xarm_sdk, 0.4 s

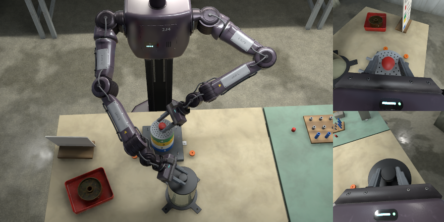R 682 86 214, 23 73 -64, 95 -30 0, 39. L 403 2 200, 24 -73 -64, -95 -31 -1, 54. Base. Camera 1251 -11 1643, -54 2 -84, 4 100 0
right.set_servo_cartesian([681.5, 86.0, 213.9, -179.8, -49.9, 72.1])
right.set_gripper_position(303)
left.set_servo_cartesian([403.2, 2.3, 199.8, -179.5, -50.2, -72.2])
left.set_gripper_position(420)
base.move(0.0, 0.0, 0.0)

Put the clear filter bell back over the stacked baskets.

right.set_servo_cartesian([681.0, 84.6, 233.8, -179.8, -50.1, 72.2])
right.set_gripper_position(227)
left.set_servo_cartesian([400.0, 15.8, 214.7, -179.7, -50.1, -72.1])
